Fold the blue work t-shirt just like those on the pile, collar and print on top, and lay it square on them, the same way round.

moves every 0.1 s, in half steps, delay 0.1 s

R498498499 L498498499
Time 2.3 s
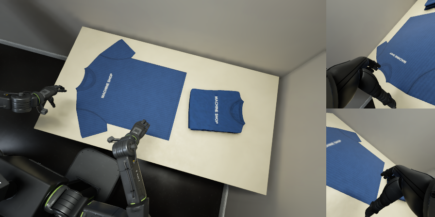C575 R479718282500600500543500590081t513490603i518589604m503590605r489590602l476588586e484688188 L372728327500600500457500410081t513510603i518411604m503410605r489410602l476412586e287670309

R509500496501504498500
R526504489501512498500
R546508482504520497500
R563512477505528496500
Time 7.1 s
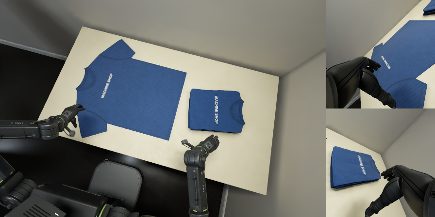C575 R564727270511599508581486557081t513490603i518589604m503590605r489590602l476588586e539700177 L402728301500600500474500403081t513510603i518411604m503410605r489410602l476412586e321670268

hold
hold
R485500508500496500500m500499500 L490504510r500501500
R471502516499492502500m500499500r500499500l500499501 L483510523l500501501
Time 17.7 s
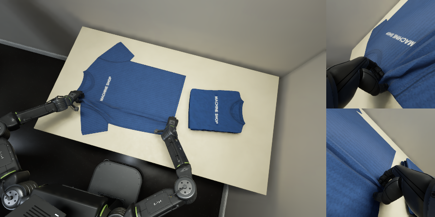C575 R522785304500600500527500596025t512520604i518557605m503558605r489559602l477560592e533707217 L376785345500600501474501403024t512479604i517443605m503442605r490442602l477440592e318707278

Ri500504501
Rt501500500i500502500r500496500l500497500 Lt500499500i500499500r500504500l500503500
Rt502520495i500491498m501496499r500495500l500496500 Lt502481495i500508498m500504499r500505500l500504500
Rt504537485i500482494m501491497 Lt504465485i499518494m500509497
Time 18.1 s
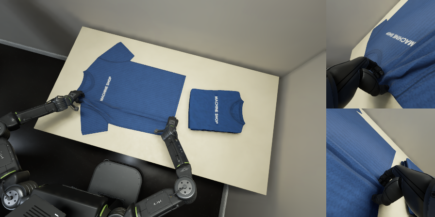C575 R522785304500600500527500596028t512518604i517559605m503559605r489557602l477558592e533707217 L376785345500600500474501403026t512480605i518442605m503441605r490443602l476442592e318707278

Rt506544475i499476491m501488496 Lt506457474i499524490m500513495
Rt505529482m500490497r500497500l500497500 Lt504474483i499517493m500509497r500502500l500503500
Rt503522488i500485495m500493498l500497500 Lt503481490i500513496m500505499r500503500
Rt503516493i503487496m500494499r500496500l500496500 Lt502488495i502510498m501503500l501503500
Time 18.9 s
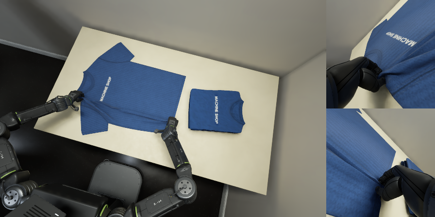C575 R522785304500600500527500596003t514537601i518552604m503552604r489550603l477550592e533707217 L376785345500600501474501404001t514462601i517448604m503449604r489450603l477449592e318707278

Rt504530479i498477490m500488495 Lt505471479i499522490m501510496r500502499
Rt504532477i496476489m500487495r500497499l500499500 Lt505469477i498524489m501511495r500503499l500501500
Rt504533476i496476488l500499500 Lt505468476
Ri498475488m501487494l500498500 Lm500511495l500501500
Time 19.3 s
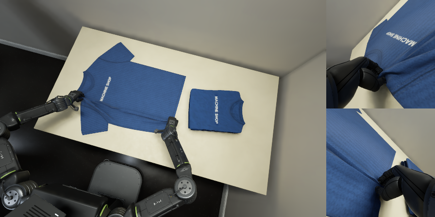C575 R522785304500600500527500596001t515537601i518551605m503550605r489548603l477548592e533707217 L376785345500600501474501403000t515462601i519448605m504449604r489451602l477451592e318707278

Rt505534475i498474487r501497500 Li497525488m500512495r500503500l500501500
Rm500487494 Lt504468476l500501500
Rl500499500 Ll500501500
Rt505534475i498473487 Lt504467475i497526487m499512494l500501500
Rm501487494r500498499 Lr501503499
hold
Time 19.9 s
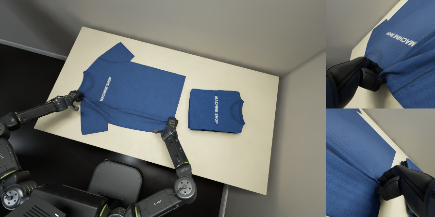C575 R522785304500600500527500596001t515537601i518551605m503550605r490546603l476546592e533707217 L376785345500600501474501403000t515462601i519448605m504450604r489452603l477452592e318707278

Rt505535474m501486493r500497499l500499500
Lt505467475
hold
R499504497i498472486 L498502499
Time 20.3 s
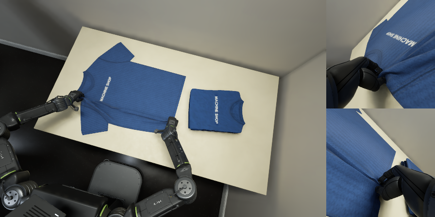C575 R522785304500600500527500596001t515537602i518551605m501549605r489545603l476545592e533707217 L376785345500600501474501404000t515462601i519448605m503450604r490452603l477453592e318707278

R499496497500500500500m504488494 L498494499
R499484497 L499484497
R500468496503500499500 L499468497500500500500m501512494l500501500
R500450496m502487494l500499500 L498450495503500499500
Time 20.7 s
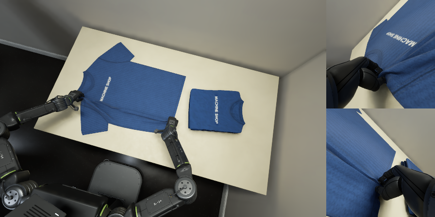C575 R522784304500600500527500596000t515537602i518551606m503548605r489545603l476545592e533707216 L376784345500600500474500403000t515461601i519448605m503450604r490453603l477453592e318707278

R499436493503502499500t504535474e506472481 L498436495
R498426495504500500500e505468482 L497426494505500498500t505467475
R498420495505500498500r500499500 L497418496505500498500
R500414496505500498500 L497414496505500498500e484466484
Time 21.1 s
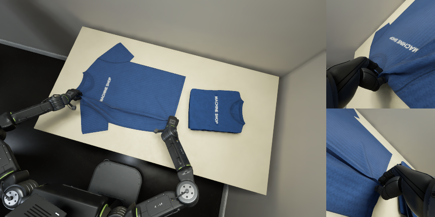C575 R522774304500600502527498596000t517537602i518552606m507549605r489543602l476544592e535702212 L376774345501600502474502404000t515461601i519448605m502450604r490453603l477454592e314703275

R498410495505500498500 L496410495505500498500e487466486
R501410494 L497410494
R499412493504500497500 L497414494505500498500
R500418496504500497500 L498420495
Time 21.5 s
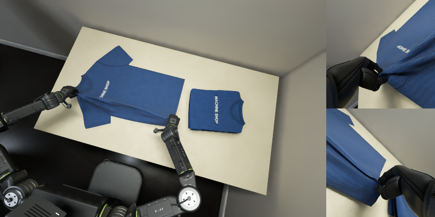C575 R522761304501600505527495596000t517537602i518552606m507549605r489543602l476544592e536698209 L375761344502600505474505404000t515461601i519448605m502450604r490453603l477454592e312698272

R498426495505500498500 L497428496
R499438497 L497436496503500499500
R500450496 L497450496503500499500
R499462497 L499462497
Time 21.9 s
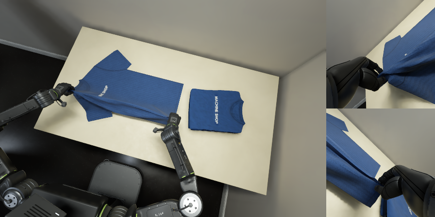C575 R522749303502600507527492596000t517537602i518552606m507549605r489543602l476544592e536696205 L375750344502600507474507404000t515461601i519448605m502450604r490453603l477454592e310695270

hold
hold
hold
hold
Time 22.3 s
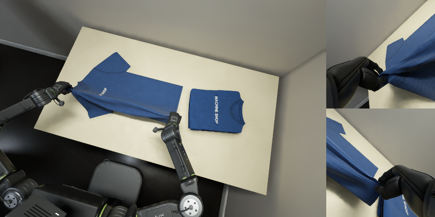C575 R522745303502600508527492596000t517537602i518552606m507549605r489543602l476544592e536695205 L375745344502600508474508404000t515461601i519448605m502450604r490453603l477454592e310694269

L499498497
hold
hold
R502498496 L498496495
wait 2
L499498497
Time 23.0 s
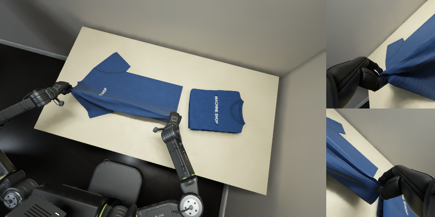C575 R522745303502600508527492596000t517537602i518552606m507549605r489543602l476544592e536695205 L375745344502600508474508404000t515461601i519448605m502450604r490453603l477454592e309694269

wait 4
R499490497503500499500 L499490497503500499500
R499482497505500498500 L497480496504500500500
R500470496t503535474e499486493 L497470496505500498500
R500462496505500498500 L497462496507500499500
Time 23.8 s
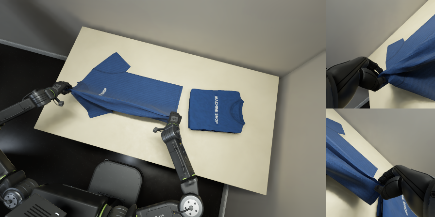C575 R522744303502600509527491596000t517537602i518552606m507549605r489543602l476544592e536694204 L375744344503600509474509404000t515461601i519448605m502450604r490453603l477454592e309694269

R500456496508500498500 L497456496508500498500e494482490
R501452494508500498500i498471485m497486493 L496450495508500498500e494484490
R501446494511500497500 L496444495509500496500
R500440491511500497500 L497440494511500497500
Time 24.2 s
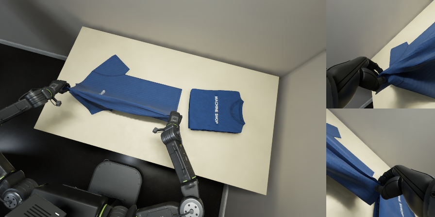C575 R522737303504599513526486595000t516538602i518552606m503549605r489543602l476544592e537692201 L375736343504599513474514404000t515461601i519448605m502450604r490453603l477454592e307692267

R499432493511500497500t504535473i498470485r500499500l501499500 L497434494513500498500
R499428490513500498500 L496430491513500498500
R499424490514500496500 L494424490514500496500
R500420488515500497500t504535473 L494418490514500496500
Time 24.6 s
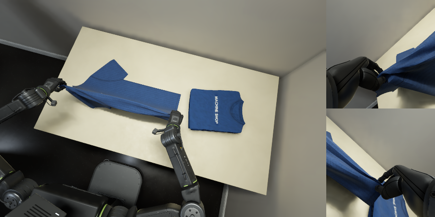C575 R522728302505598518526481595000t516538602i518553606m500547605r489541602l477544592e537691199 L374728343505598519474520405000t515461601i519448605m502450604r490453603l477454592e306691265

R499414486516502495500 L493416487514500496500
R498412483516502495500i497469484 L492412486516500495500e491484484
R498408483516500495500m504487493 L492410485516500495500e490480481
R497406480516500495500 L492406482518500496500
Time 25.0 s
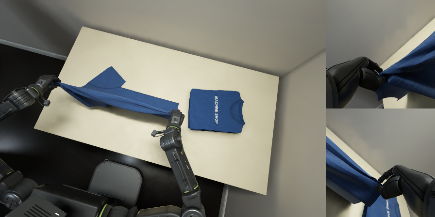C575 R522713300508596528526471592000t517538601i519553607m500547605r490541602l477543592e537690195 L373713342508596528475529408000t515461601i519448605m502450604r490453603l477454592e304688262

R496404477516500495500 L492404477518500496500
R495404475516500495500t503535473e497482480 L491404475518500496500
R495404472516500495500 L489402474517500493500
R494402469519500494500 L487402470517500493500m502513494
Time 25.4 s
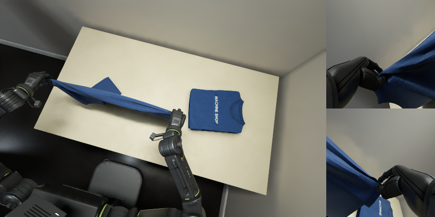C575 R522698298510593536525462589000t517539601i519553607m501547605r489541602l477543592e537687192 L372697339510592537475538411000t515461601i519448605m502450604r490453603l477454592e302686259

R492402464519500494500 L487402466519500494500
R491404461519500494500 L486404463518500496500i497528486r500503499
R492406457519500494500i497468484 L486406458518500496500e491484479
R491408454518500496500 L485410456518500496500t505467475
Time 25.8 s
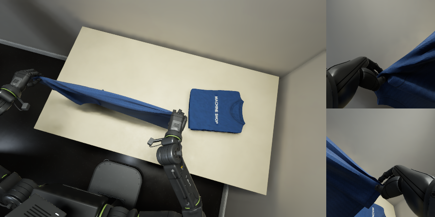C575 R521684293513589545524454585000t517539601i519553607m501547605r489541602l477543592e537686189 L371684335513589545476546415000t515461601i519447605m502450605r490453603l477454592e301685256

R488412450518500496500 L485412453519500494500
R487416448516500495500l500499500 L482416449517500493500
R487422445516500495500 L481422447516500495500l500501500
R486428442516502495500 L481428442516500495500
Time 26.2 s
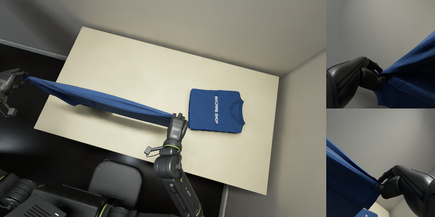C575 R519670286514583553522445580000t517539601i518553607m501547605r489541602l477543592e537685186 L369670328515583553478555420000t515461601i519447606m502451605r489453603l477454592e299683253

R485434440516502495500 L481434439515498497500
R484440437516500495500 L482440438515498497500
R485446435514500496500e498502470 L482448438514500496500
R484454437514500496500 L482454438514500496500
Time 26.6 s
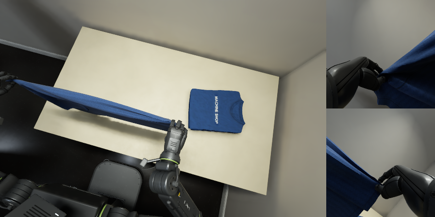C575 R517658276517577561521437574000t517540601i518554607m501547605r489541602l477542592e536686181 L365657318517577561480563425000t515461601i519447606m502450605r489453603l476455592e297683249

R483462439514500496500 L481460439514500496500
R482466440513500498500r500499500 L481466439514500496500
R486472442511500497500 L483472443511500497500e486506476
R486476447510500499500t503534474 L484478446508500498500
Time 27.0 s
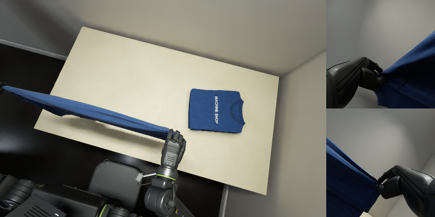C575 R515652268519573566519431570000t517540601i518554607m501547605r489541602l477542592e536687178 L363652310518573566481569430000t515461601i519447606m502450605r489453603l476455592e295684246

R488482450508500498500 L486482451508500498500
R488486455508500498500 L487486457508500498500
R489490462 L488488464
R492492468505502498500 L491492470505500498500
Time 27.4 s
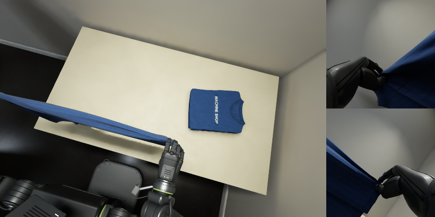C575 R513648260519569570518428566000t517540601i518554607m501547605r489540602l477542592e537689175 L361648302519569570482572434000t515460601i519447606m502450605r489453603l476455592e293686243

R495494479 L494494478
hold
hold
hold
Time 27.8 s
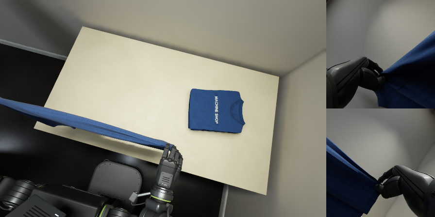C575 R512647257520567571518426565000t517540601i518554607m501547605r489540602l477542592e537690174 L360647298520567571482574435000t515460601i519447606m502450605r489453603l476455592e292687242

hold
hold
hold
hold
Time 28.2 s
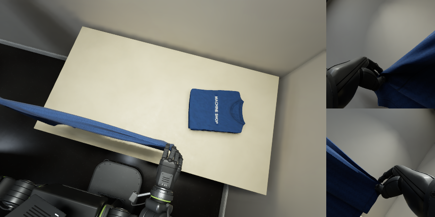C575 R512647257520567571518426565000t517540601i518554607m501547605r489540602l477542592e537690174 L360647298520567571482574435000t515460601i519447606m502450605r489453603l476455592e292687242

hold
hold
hold
hold
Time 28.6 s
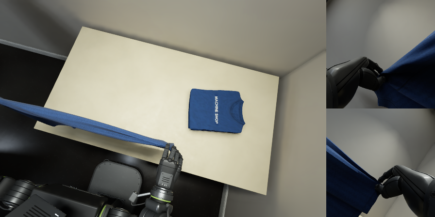C575 R512647257520567571518426565000t517540601i518554607m501547605r489540602l477542592e537690174 L360647298520567571482574435000t515460601i519447606m502450605r489453603l476455592e292687242

hold
hold
hold
hold
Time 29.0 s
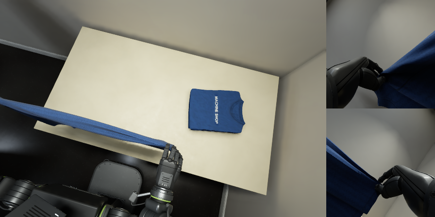C575 R512647257520567571518426565000t517540601i518554607m501547605r489540602l477542592e537690174 L360647298520567571482574435000t515460601i519447606m502450605r489453603l476455592e292687242

hold
hold
hold
hold
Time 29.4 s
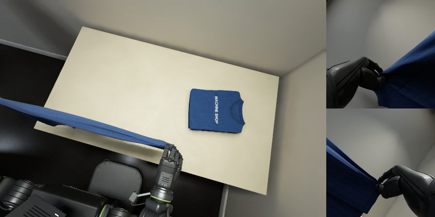C575 R512647257520567571518426565000t517540601i518554607m501547605r489540602l477542592e537690174 L360647298520567571482574435000t515460601i519447606m502450605r489453603l476455592e292687242

hold
hold
hold
hold
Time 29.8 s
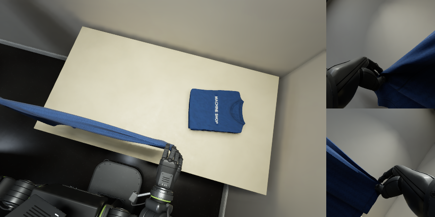C575 R512647257520567571518426565000t517540601i518554607m501547605r489540602l477542592e537690174 L360647298520567571482574435000t515460601i519447606m502450605r489453603l476455592e292687242

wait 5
R499512497500500500500 L498512499
R502526501497500501500 L499526502497500501500
R502540505 L501540507
R503544511495500502500 L501544510495500502500
R504546514495500502500 L504546514495500502500
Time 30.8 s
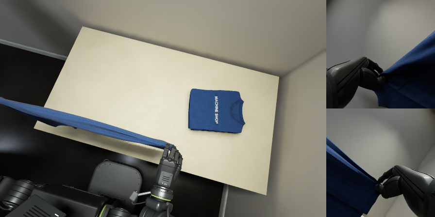C575 R512651257520568571518427565000t517540601i518554607m501547605r489540602l477542592e537692173 L360651299520568571482573435000t515460601i519447606m502450605r489453603l476455592e292689242

R505544516494500503500 L505544516495500502500
R506544522492500502500 L506542522492500502500
R508542527492500502500 L507542529492500502500
R509542534492500502500 L509540537490500501500
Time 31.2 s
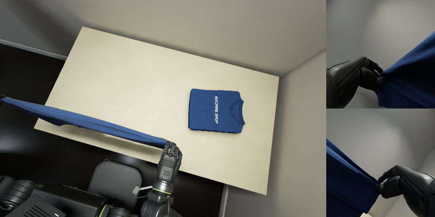C575 R513658260519570568519429568000t517540601i518554607m501547605r489540602l477542592e537695173 L361658302519570569481571432000t515460601i519447606m502450605r489453603l476455592e291692242

R511540542491500504500 L511540542490500501500
R512540550489500503500 L514540549489500503500
R513538555489500503500 L517540552489500503500
R516540559489500503500 L519540558489500503500
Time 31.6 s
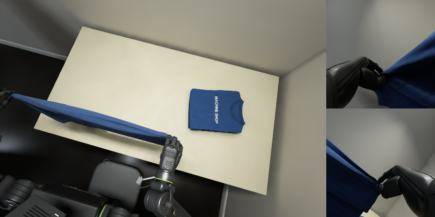C575 R514665267518574564520433572000t517540601i518554607m501547605r489540602l477542592e538695174 L363665308518574564480567428000t515460601i519447606m502450605r489453603l476455592e292692244

R517540561489500503500 L519540561489500503500
R516542563489500503500 L518542562489500503500e515482522
R516544563489500503500 L518544562489500503500
R517546561489502503500 L517546561489498503500
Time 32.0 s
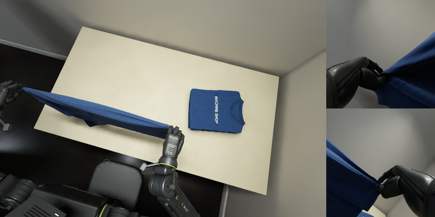C575 R517672277516579559521438576000t517540601i518554607m501547605r489540602l477542592e538693178 L366672318517579559479562424000t515461601i519447606m502450605r489453603l476455592e294690247

R516550559489502503500 L518548560489498503500
R516552559489500503500 L516550559489500503500
R516552559489500503500 L517552557489500503500
R517554557489500503500 L514554558489500503500
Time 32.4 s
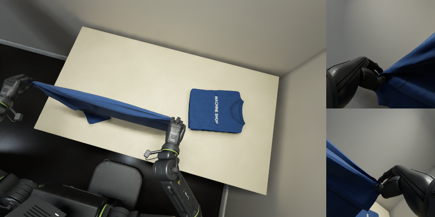C575 R520681288515583553522445580000t517540601i518554607m501547605r489540602l477542592e538691185 L369681329515583554478556420000t515461601i519447606m502450605r489453603l476455592e297687253

R517554557489500503500 L517556557489500503500
R517556557489500503500 L515556556489500503500
R517556557489500503500 L515556556489500503500
R515556556489502503500e493488542 L515556556489500503500e527488530
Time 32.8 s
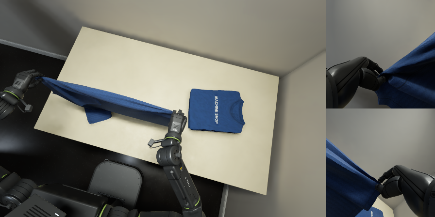C575 R522689296513586549523450583000t517540601i518554607m501547605r489540602l477542592e538690189 L371689337513586549477550417000t515461601i519447606m502451605r489453603l476455592e300687256

R516556554489502503500e492488544 L514556558487500502500
R516556554489500503500e491488545 L515556556489500503500
R516556554489500503500t503534473 L513554555489498503500
R516554554489500503500 L513554555490498501500
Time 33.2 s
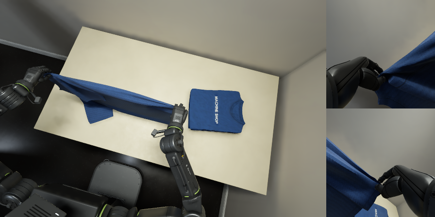C575 R525698305512590543524456586000t517540601i518554607m501546605r489540602l477542592e537688196 L374698346512590542476544414000t515461601i519447606m502451605r489453603l476455592e305685261

R514554553489500503500 L514554553490500501500
R515552552490500501500 L514554553492500502500
R513552551492502502500 L513552551492500502500
R514550549492502502500 L513550551492500502500
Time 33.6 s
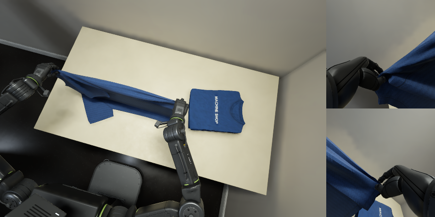C575 R527708314510592537524462589000t518540601i518554607m501546605r489540602l477542592e535688204 L376707355510592537476538411000t515461601i519447606m502451605r489453603l476455592e310685267

R514548549492500502500 L514548549492500502500
R514546546492500502500 L513546548492500502500
R514546546492500502500 L512546545492500502500
R513544543 L511544542494500503500
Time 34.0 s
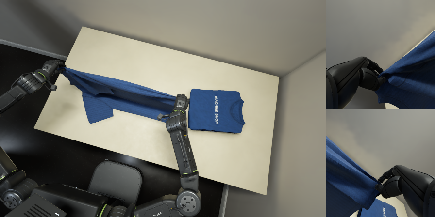C575 R529716322509594532525467591000t518540601i518554607m501546605r489540602l477542592e533689212 L379716363509594532475533409000t515461601i519447606m502451605r489453603l476455592e316686273

R512542541493502501500i498466483 L512542541495498502500
R510540540493502501500e476506553 L512540541495498502500
R509538537493500501500m503488494e475506550 L511538538495500502500
R510536535495500502500 L509536537495500502500
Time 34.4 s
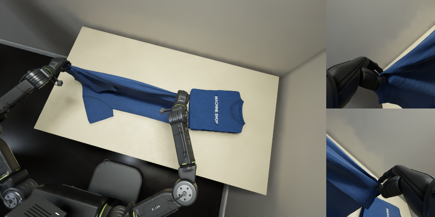C575 R531723329508596528526471592000t518541601i518554607m501545604r489540602l477542592e530690220 L381723370508596528475529408000t515461601i519448606m502451605r489453603l476455592e323688278

R510534533495500502500 L510534533495500502500e546508525
R511532531i498466483 L509532530495500502500e546510525
R508528527495500502500 L506528526495500502500
R506520519 L504520518
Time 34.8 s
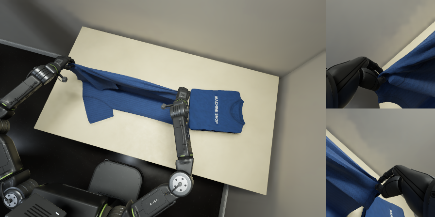C575 R533729335507597524526475593000t518541601i518554607m501544605r489540602l477542592e526692226 L382729376507597524474525407000t515461601i519448606m502451605r489453603l476455592e329690282

Rl500499500
Rt502534473m503489494 L499502502
hold
hold
